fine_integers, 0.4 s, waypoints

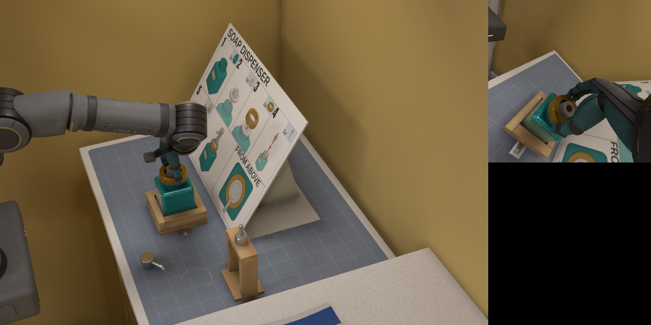R 490 -5 116, -1 0 -100, 0 100 0, 50, tips 12 6 104, 20 69 105, 6 69 105. Base. Camera 230 -1149 1069, 27 73 -63, 94 -35 -1
49022,-464,11649,-70,-31355,-5,5031,1200,644,10441,1999,6929,10511,564,6940,10472,0,0,0

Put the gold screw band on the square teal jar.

49117,-473,11519,-15320,-27348,1,3532,1379,2183,10279,1905,6252,10460,547,6242,10344,-23,17,0
